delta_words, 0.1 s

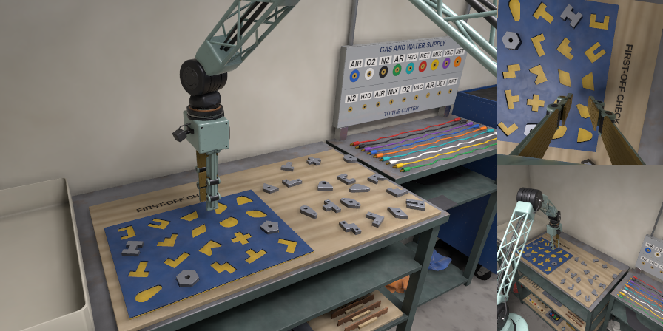R -111 546 885, -1 100 -1, -45 0 89, 42. Base. Camera 1485, 0 45 89, 100 0 0

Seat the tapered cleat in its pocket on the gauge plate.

R right 53 up 1 away 42 cw 17 tipright 1 B500500500
